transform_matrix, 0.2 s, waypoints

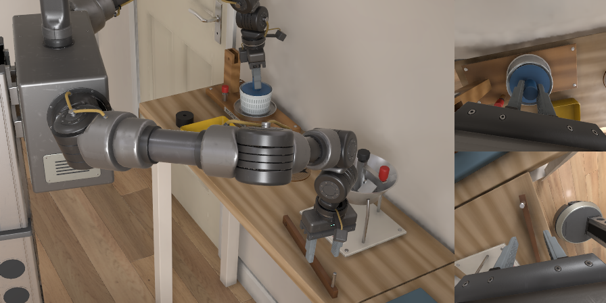R 557 -381 63, 0 6 -100, -100 -7 0, 52. L 630 328 117, 12 -2 -99, -17 -99 0, 25. Base. Camera -11 -1468 1114, 25 80 -55, 96 -27 3
right matrix: 0.070 -0.998 -0.001 0.557 -0.996 -0.070 0.063 -0.381 -0.063 -0.004 -0.998 0.063; gripper: 0.052
left matrix: 0.978 -0.169 0.121 0.630 -0.168 -0.986 -0.022 0.328 0.122 0.001 -0.992 0.117; gripper: 0.025
base: 0.000 0.000 0.000

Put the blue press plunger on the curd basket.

left matrix: 0.978 -0.169 0.121 0.629 -0.168 -0.986 -0.022 0.328 0.123 0.001 -0.992 0.110; gripper: 0.000
